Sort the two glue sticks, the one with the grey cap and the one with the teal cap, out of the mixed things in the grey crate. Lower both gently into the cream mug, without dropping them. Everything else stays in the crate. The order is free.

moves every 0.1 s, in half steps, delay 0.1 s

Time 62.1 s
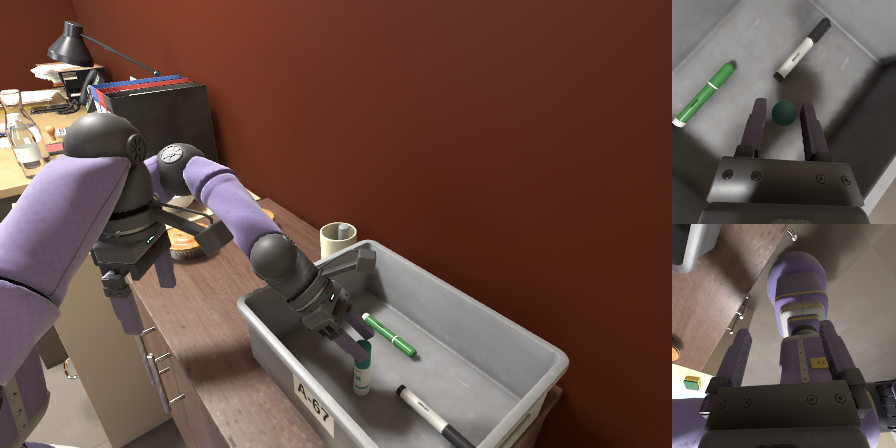C530 R446577338499600500490500401068e432553289 L510611354568570481472500404033e436559397

hold
L497498497502500499487
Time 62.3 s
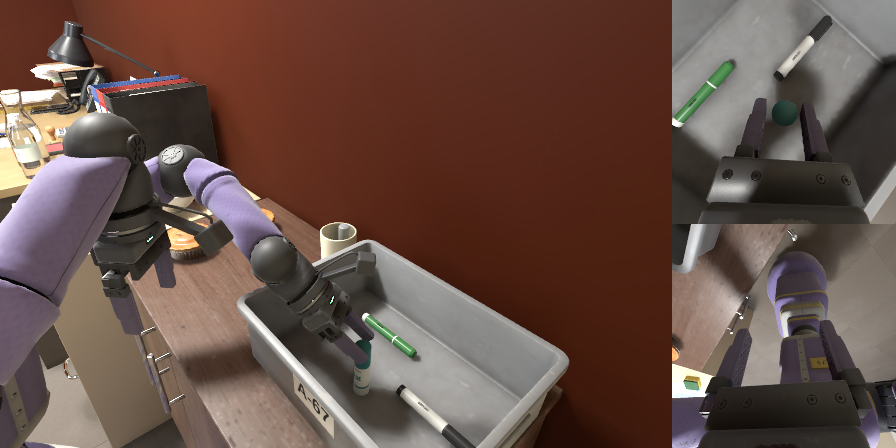C530 R446577338499600500490500401068e432553289 L510612354568571481473500404033e436559397

hold
L496498499
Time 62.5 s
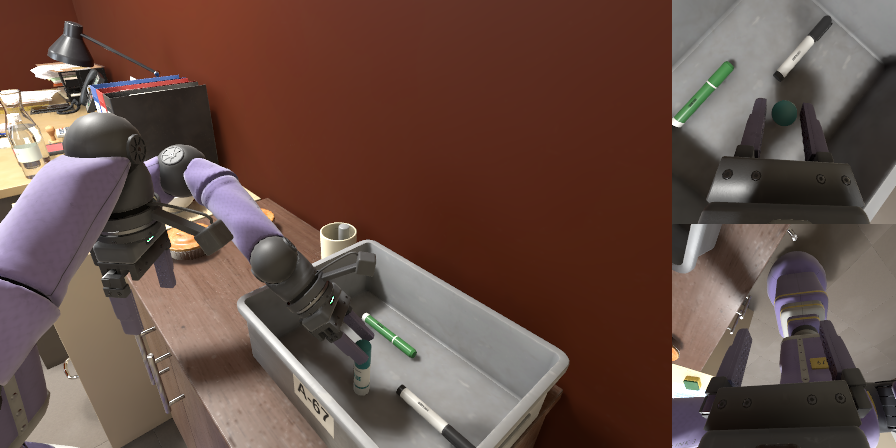C530 R446577338499600500490500401068e432553289 L510612353568571481472501404033e437559397

hold
L496498499500500500494
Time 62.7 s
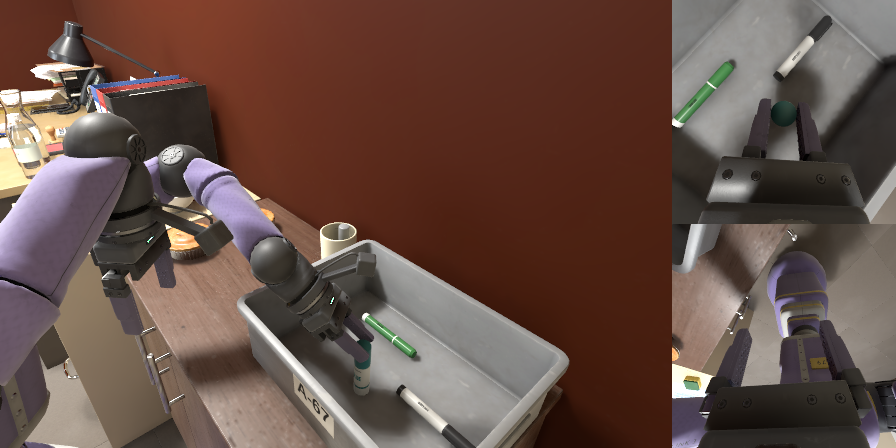C530 R446577338499600500490500401068e432553289 L510612353568571481472501404024e437559397

hold
hold
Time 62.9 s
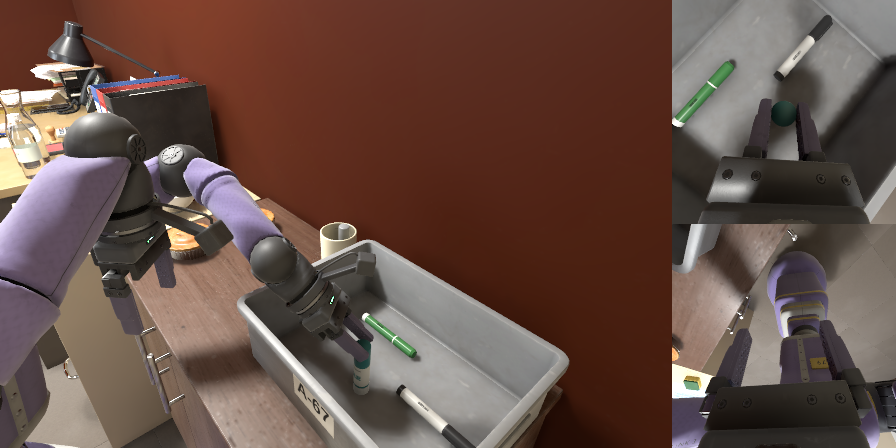C530 R446577338499600500490500401068e432553289 L510612354568571481472501404024e437559397

hold
L496482501
L495462506
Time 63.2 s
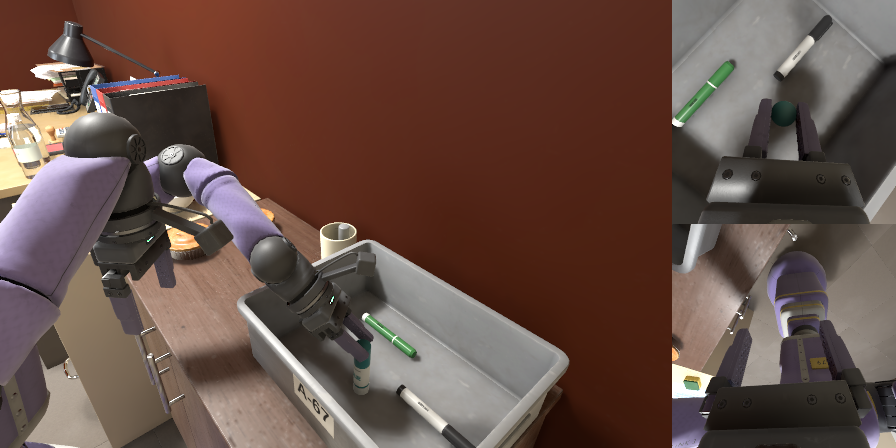C530 R446577338499600500490500401068e432553289 L510612354568571481472501404024e437559397

L492442521500498500500
L491428538499494498500e478484524
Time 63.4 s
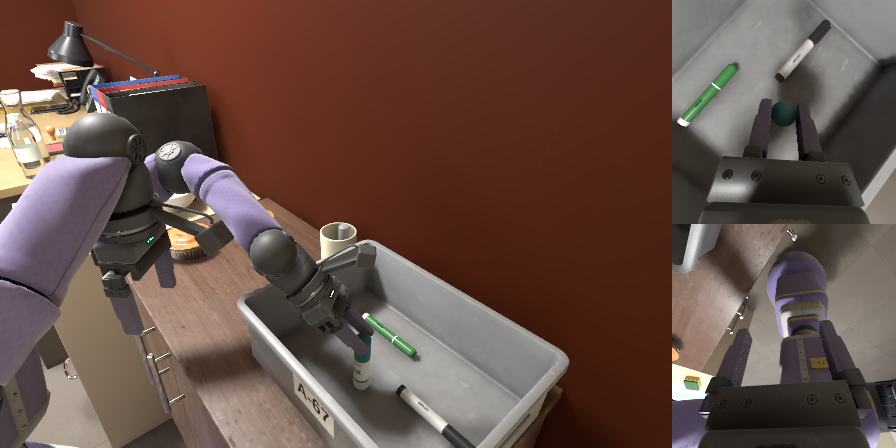C530 R446577338499600500490500401068e432553289 L510609354568571481472501404024e435557398

L489426558500486500500e474486529
L488430573500478500500
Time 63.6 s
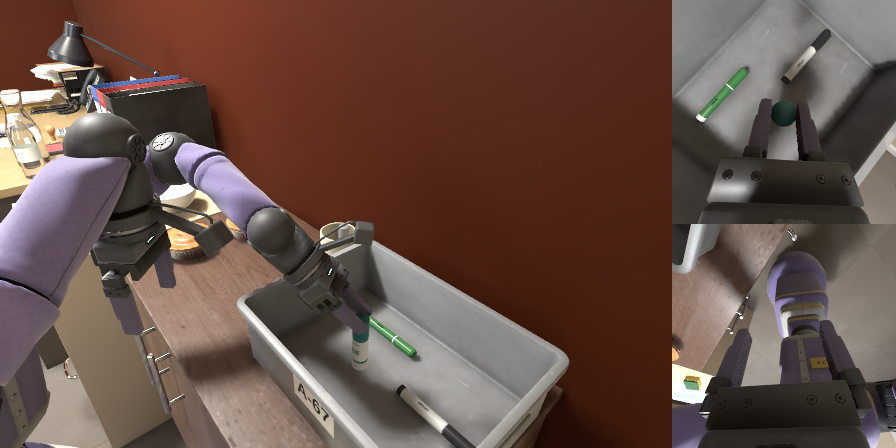C530 R446577338499600500490500401068e432553289 L509600359569570482474500403024e432555401

L486436582500472500500
L485444591500470500500
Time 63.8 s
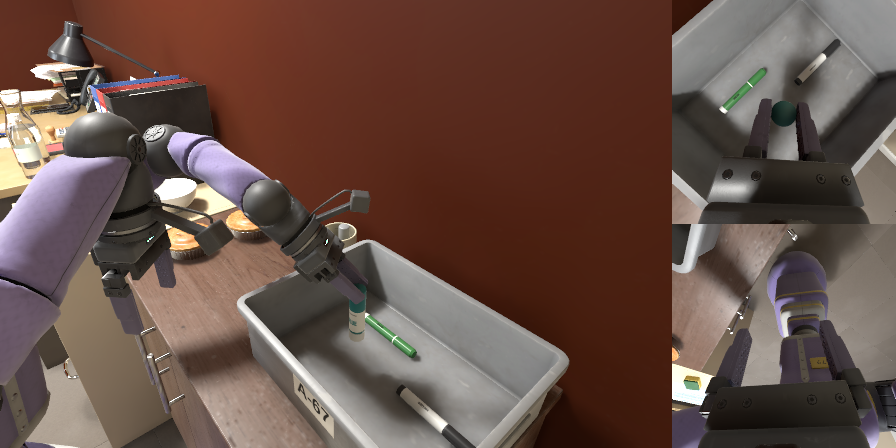C530 R446577338499600500490500401068e432553289 L508592367570570487482500402024e428553405

L484452595500468500500
L483458600500468500500
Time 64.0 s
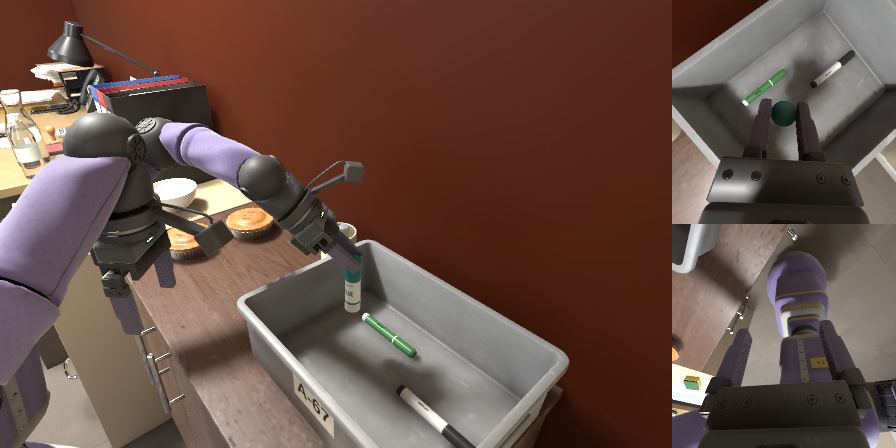C530 R446577338499600500490500401068e432553289 L507586377571570495493500400024e424551409

L484464602502468499500
L482472602502466499500
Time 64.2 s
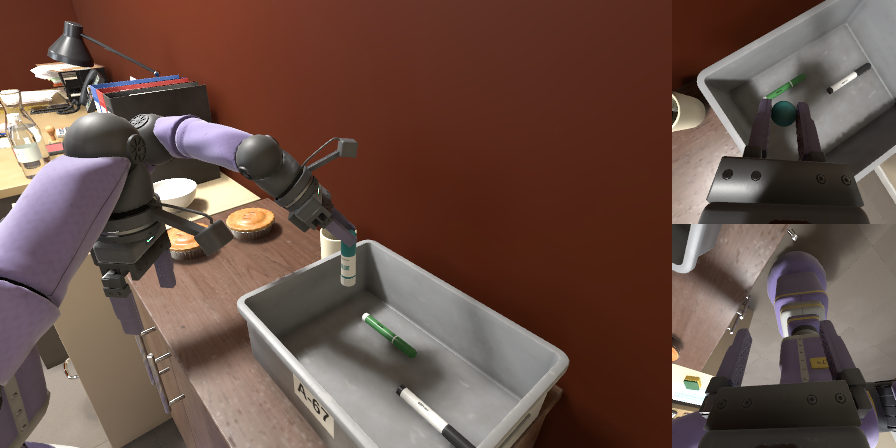C530 R446577338499600500490500401068e432553289 L505582387571570502504499400024e421551412

L481478605500466500500
L481486607500466500500
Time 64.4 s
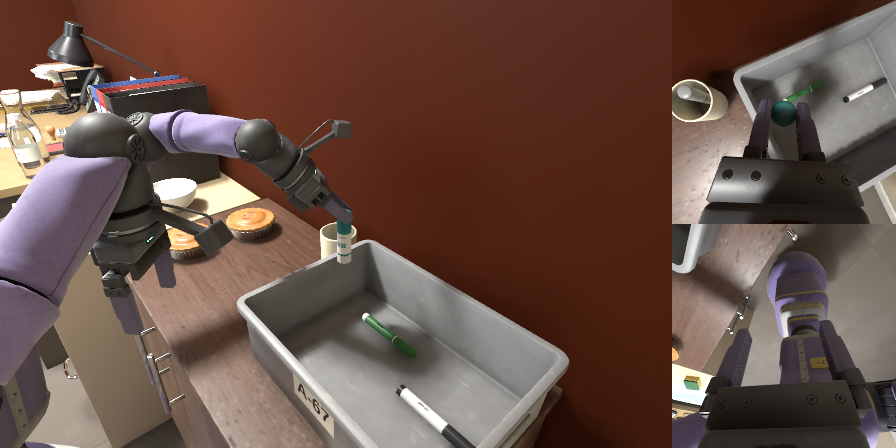C530 R446577338499600500490500401068e432553289 L503579399570570511516500401024e418551414

L482494602502468499500
L484502593502472499500
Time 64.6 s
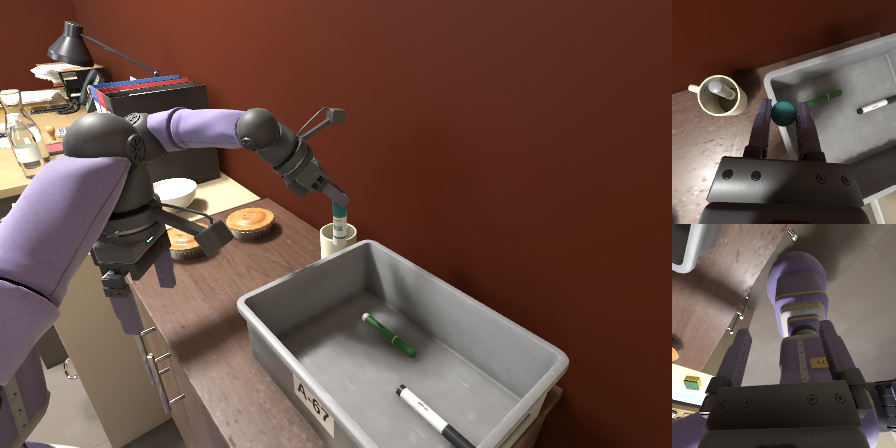C530 R446577338499600500490500401068e432553289 L502577410568571519528499404024e415552417

L486508580502478499500
L486512567502482499500
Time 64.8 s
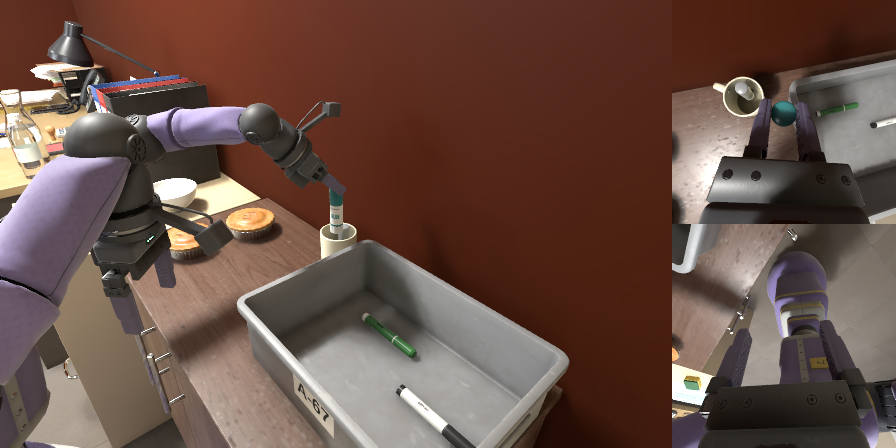C530 R446577338499600500490500401068e432553289 L500578421566571526538499407024e414553418

L488516554500484500500
L490514541500488500500e508516504
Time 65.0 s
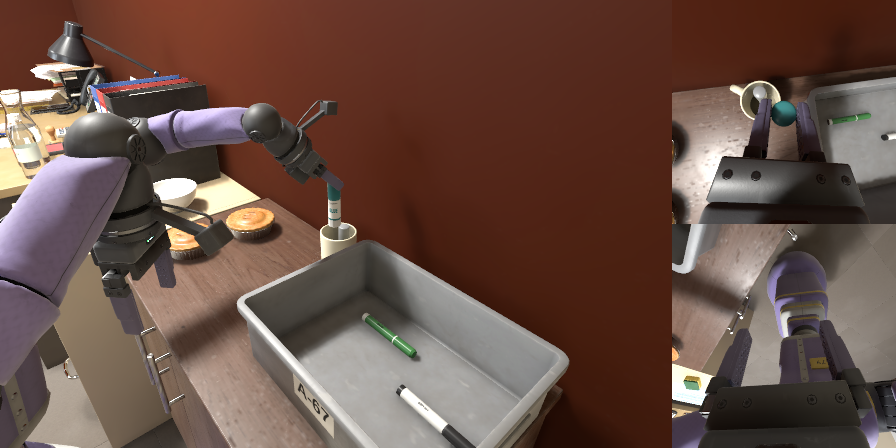C530 R446577338499600500490500401068e432553289 L499579427565570530542499409024e413555420

L491512526502492499500
L492508515502494499500
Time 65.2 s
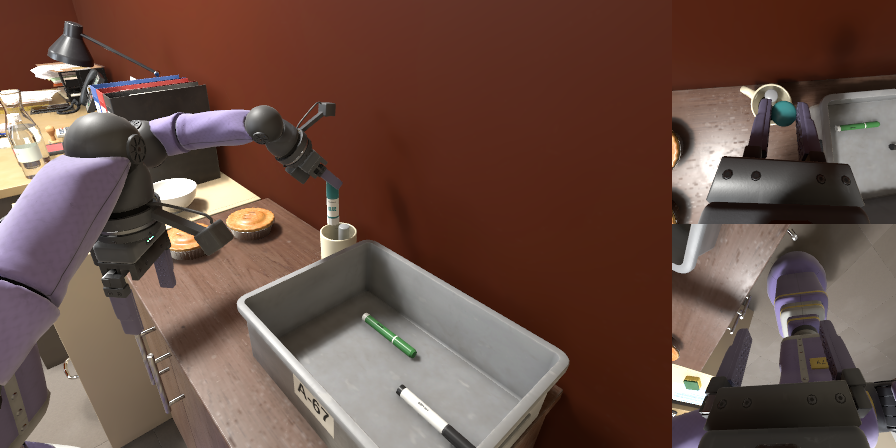C530 R446577338499600500490500401068e432553289 L498581434562571533548499412024e412557421

L494504506
hold
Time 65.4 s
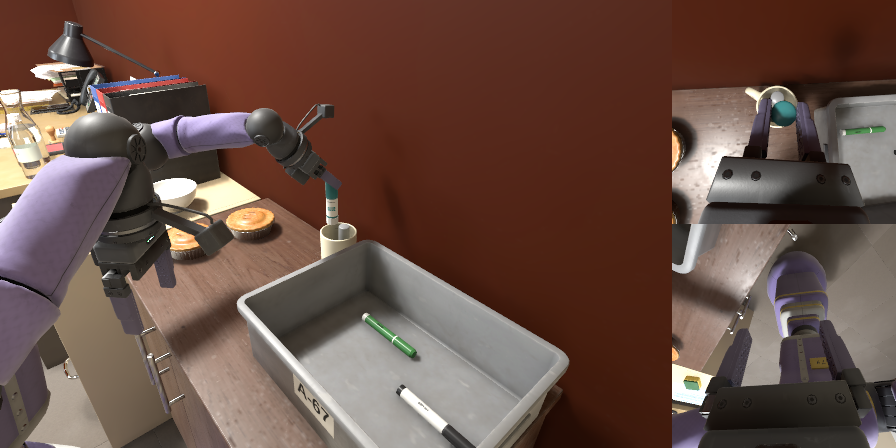C530 R446577338499600500490500401068e432553289 L498582436562570535550499413024e412558421

hold
hold
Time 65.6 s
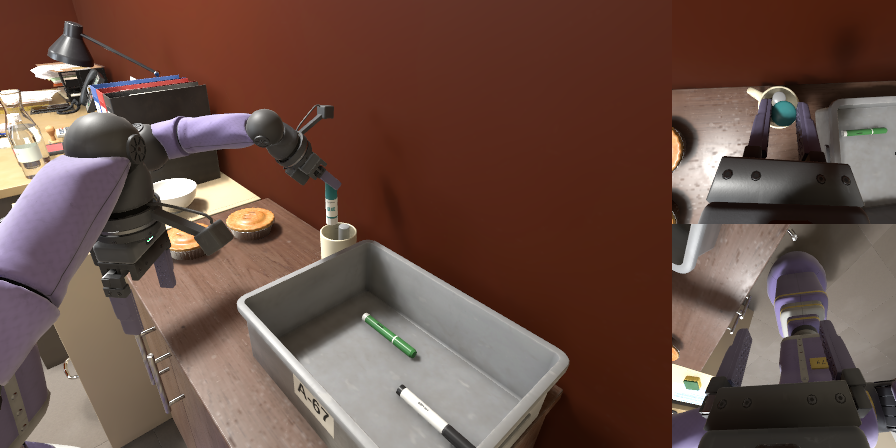C530 R446577338499600500490500401068e432553289 L498583436562570535550499414024e412558421

hold
hold
L497496497
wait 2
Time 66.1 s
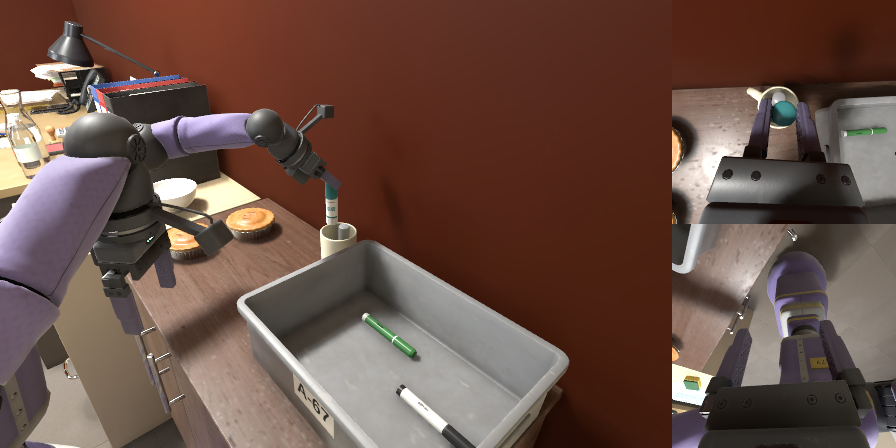C530 R446577338499600500490500401068e432553289 L498582436562570535550499414024e412558421

hold
L494518495
L494542495
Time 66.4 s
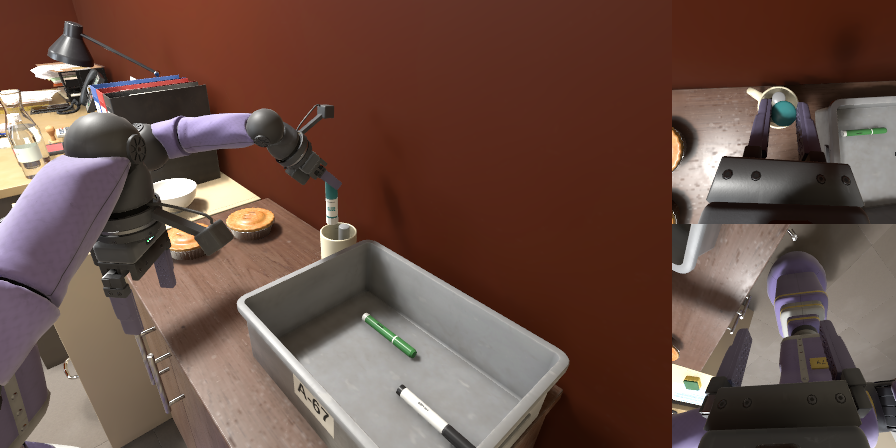C530 R446577338499600500490500401068e432553289 L498582436562570535550500414024e412558421

L497562497501500502500
L497574497
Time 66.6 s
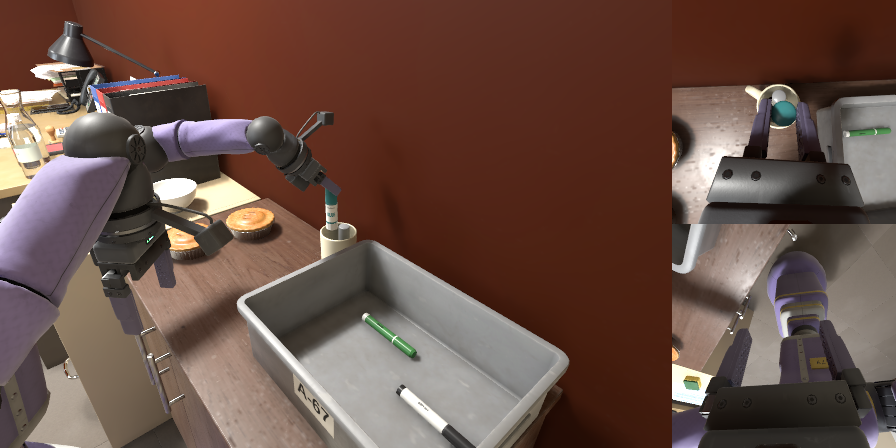C530 R446577338499600500490500401068e432553289 L498587436562570536550500414024e412559422

L495574497
L495568497
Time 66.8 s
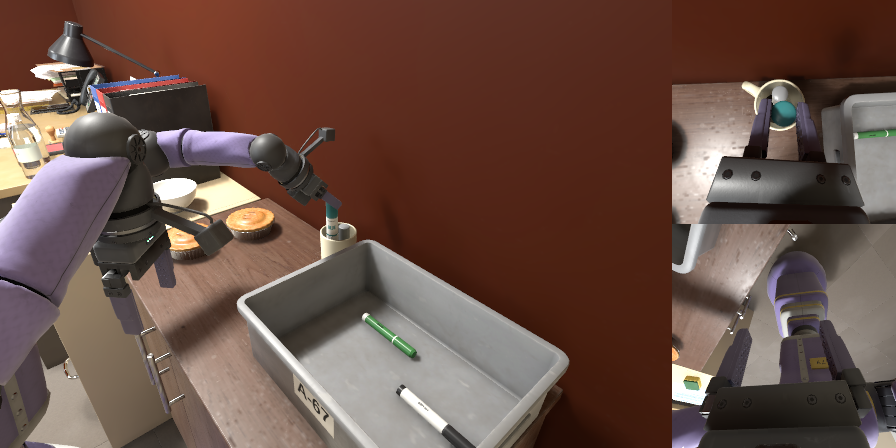C530 R446577338499600500490500401068e432553289 L498595436561571536550500414024e412562423

L495556497
L495544497
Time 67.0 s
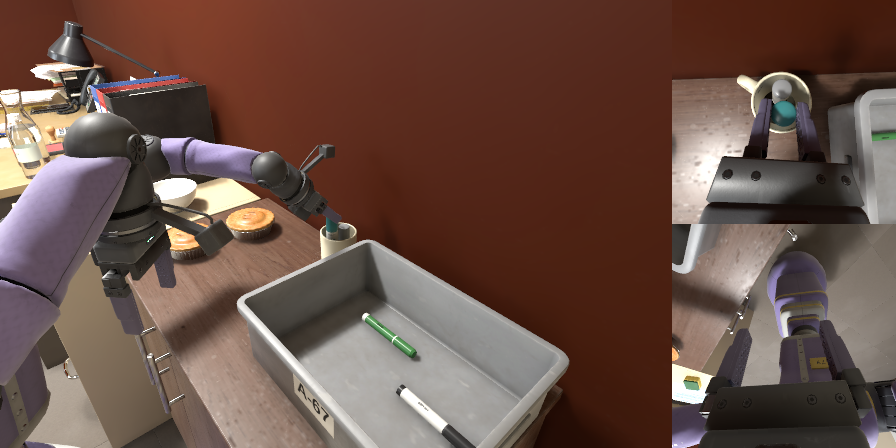C530 R446577338499600500490500401068e432553289 L498603436561571536550500414024e412564423

L495528497
L495516497500500500510
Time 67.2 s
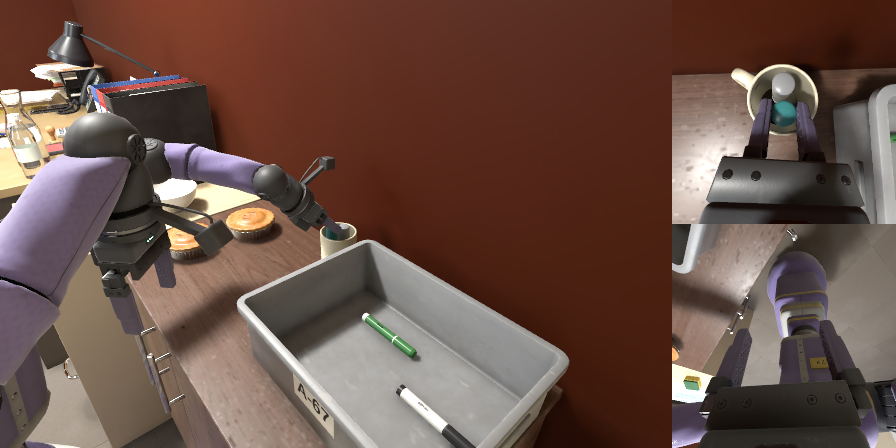C530 R446577338499600500490500401068e432553289 L498609435561571536550500414024e413565424

L495506497500500500507
hold
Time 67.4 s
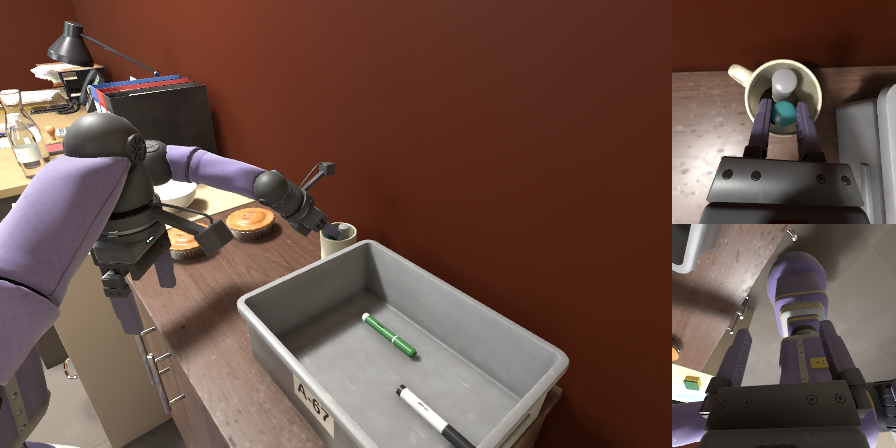C530 R446577338499600500490500401068e432553289 L498611435561571536550500414024e413566424

hold
hold
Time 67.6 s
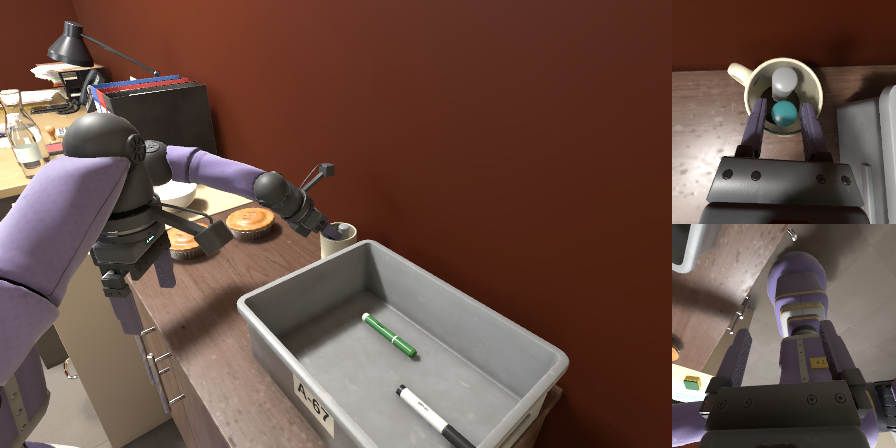C530 R446577338499600500490500401068e432553289 L498611435561571536550500414031e413566424

hold
hold
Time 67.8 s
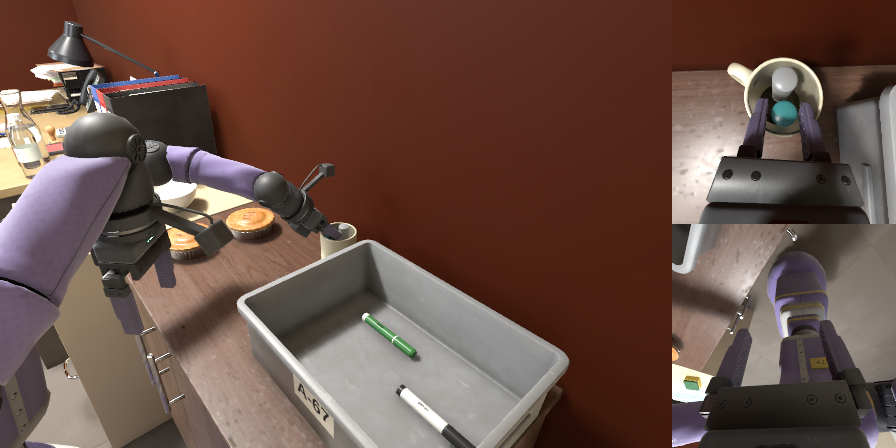C530 R446577338499600500490500401068e432553289 L498611435561571536550500414031e413566424

hold
L497480497
L494460495500500500537
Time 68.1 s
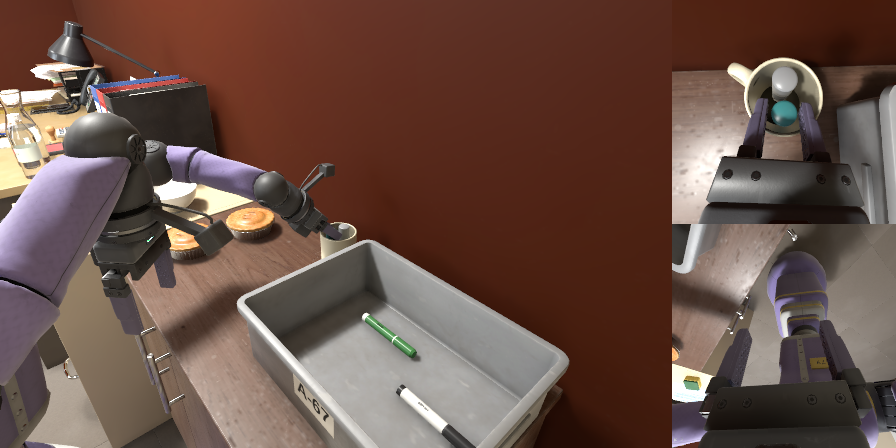C530 R446577338499600500490500401068e432553289 L498611435561571536550500414031e413566424

L485438492
L474426485
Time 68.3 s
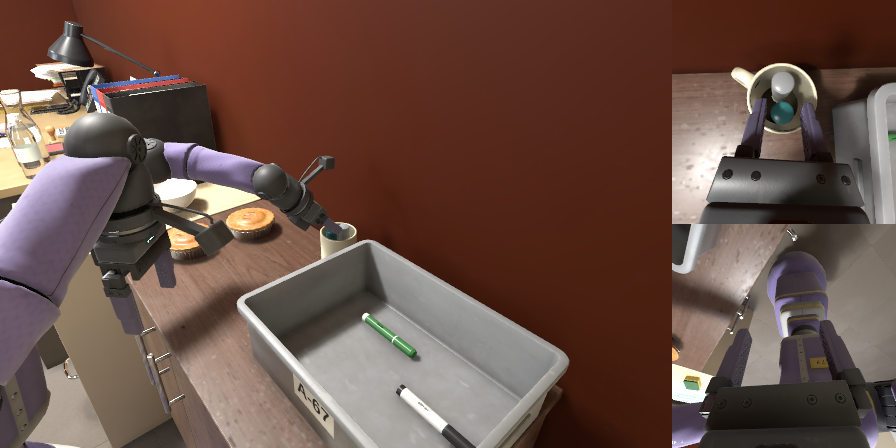C530 R446577338499600500490500401068e432553289 L497606435561571535550500414040e412565424

L467428481
L464438480e482500508
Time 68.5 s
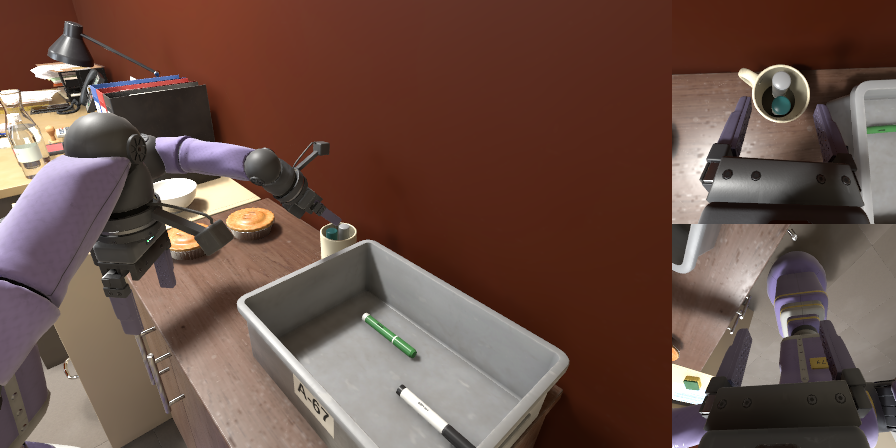C530 R446577338499600500490500401068e432553289 L494597433561571535550500413067e410564425

L467452481
L470462484
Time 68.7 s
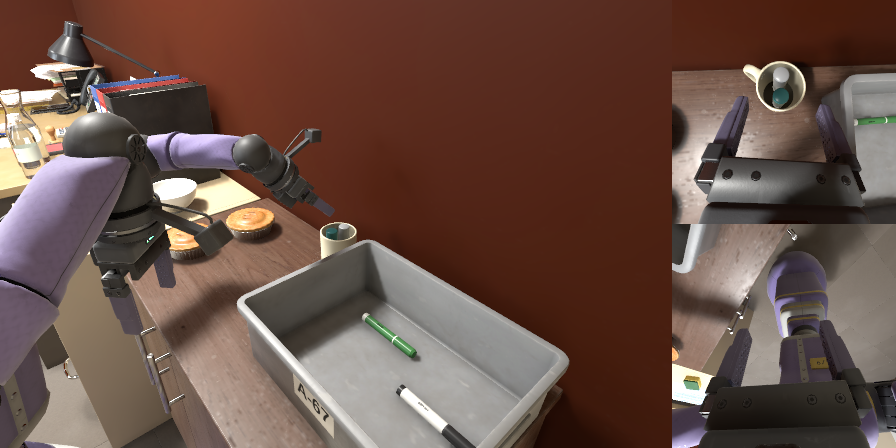C530 R446577338499600500490500401068e432553289 L491591431561571535550500413068e407564426

L477472488
L484482490
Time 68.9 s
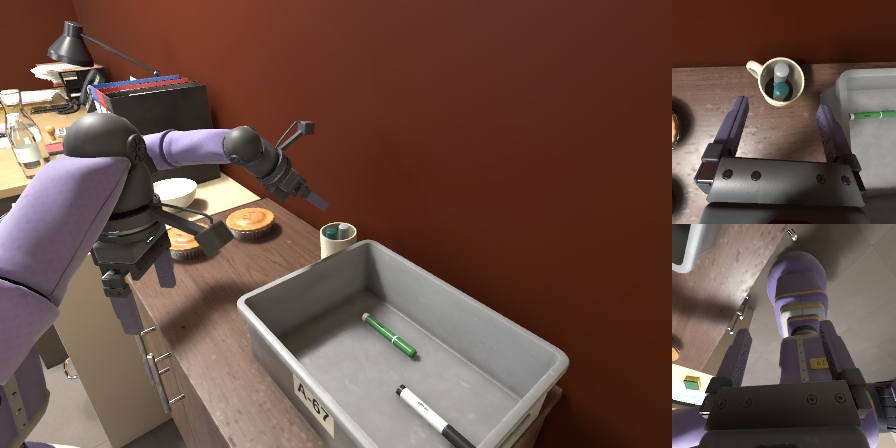C530 R446577338499600500490500401068e432553289 L488588430561571535550500413068e405564427

hold
L495496497
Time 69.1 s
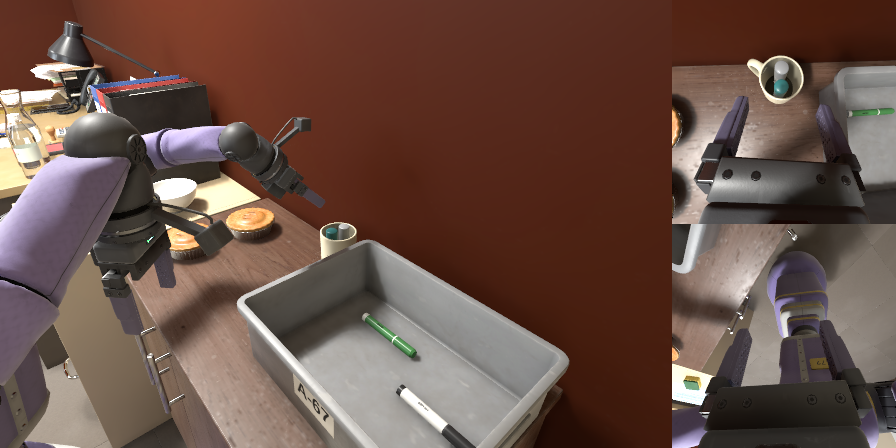C530 R446577338499600500490500401068e432553289 L487586429561571535550500414068e405564427

hold
hold
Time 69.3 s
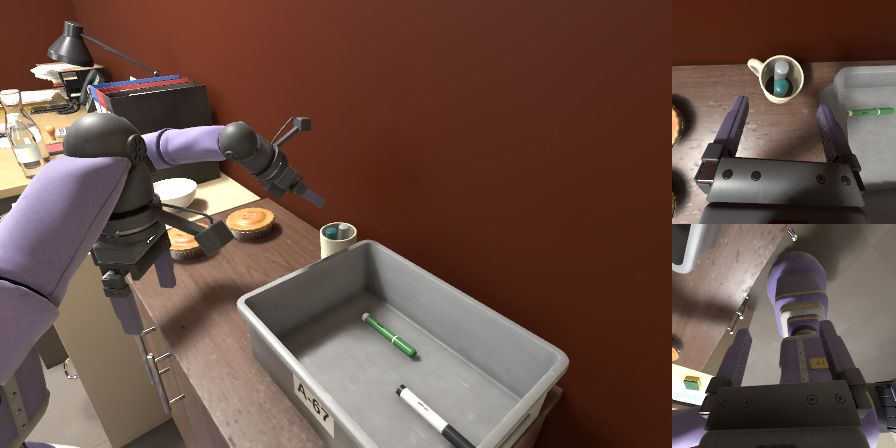C530 R446577338499600500490500401068e432553289 L487586429561571536550500414068e404564427

hold
hold
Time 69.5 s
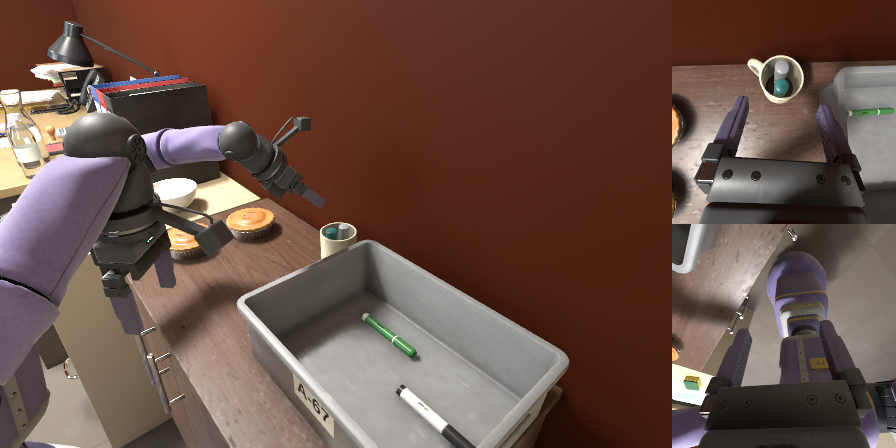C530 R446577338499600500490500401068e432553289 L487586429561571535550500414068e404564427

hold
hold
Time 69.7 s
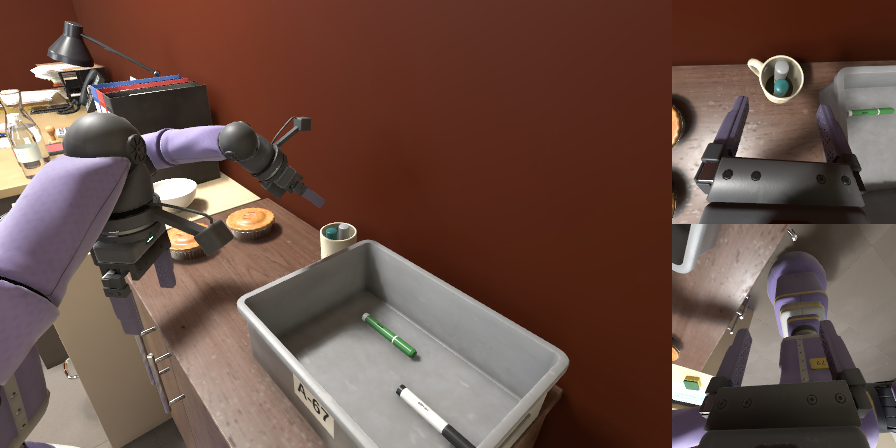C530 R446577338499600500490500401068e432553289 L487586429561571535550500414068e404564427

hold
hold
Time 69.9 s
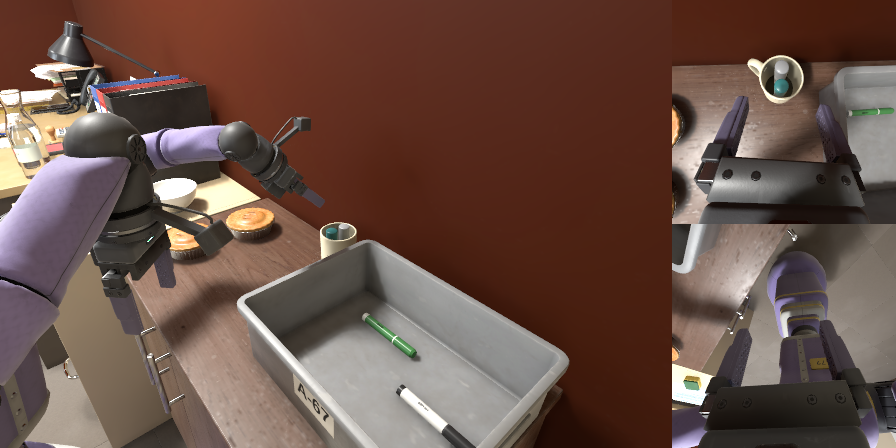C530 R446577338499600500490500401068e432553289 L487586429561571535550500414068e404564427

done
